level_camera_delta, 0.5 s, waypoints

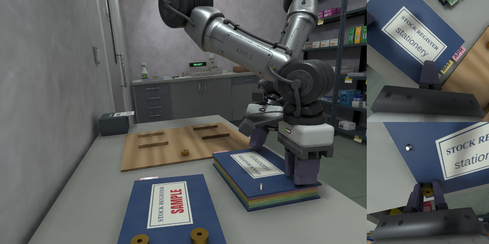R 209 218 394, 0 100 0, -3 0 100, 24. L 175 217 558, -43 81 -40, -68 0 74, 0. Base. Camera 1119, -2 25 97, 100 7 0

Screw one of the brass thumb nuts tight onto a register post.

R498501502500623500495 L499504501500500500501 B500500500
